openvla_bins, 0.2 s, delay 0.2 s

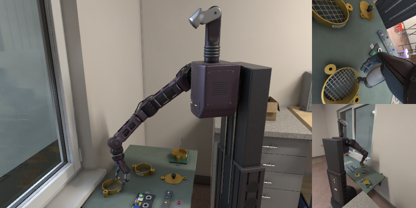R -188 400 1194, -38 92 10, 91 39 -13, 19, tips 13 23 104, 17 55 105, 3 55 105, -10 56 102, -23 57 92. Base. Camera 776, -2 -96 -28

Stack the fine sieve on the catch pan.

128 128 128 128 128 128 60 128 128 128 128 128 128 128 128 128 128 128 128 128 128 128 128 128 128
